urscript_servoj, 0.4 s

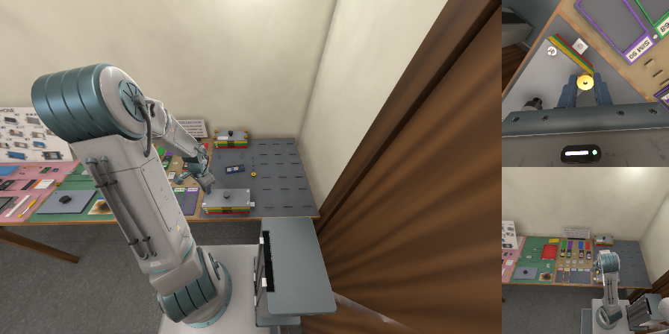R joints 61 21 -23 131 16 31 -144, 113 -366 83, 0 0 -100, 74 -68 0, 24. Torso joints 545. Base. Head -91 47. Camera -78 71 704, -1 -68 -74, -100 2 0
servoj([1.0728, 0.3606, -0.4018, 2.2797, 0.2730, 0.5429, -2.5150])
rq_move(200)
set_torso([0.545])
set_base([0.000, 0.000, 0.0000])
set_head([-1.5914, 0.8272])

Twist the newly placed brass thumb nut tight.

servoj([0.8905, 0.3971, -0.6090, 2.2807, 0.4232, 0.5678, -1.7506])
rq_move(219)
set_head([-1.5896, 0.8271])
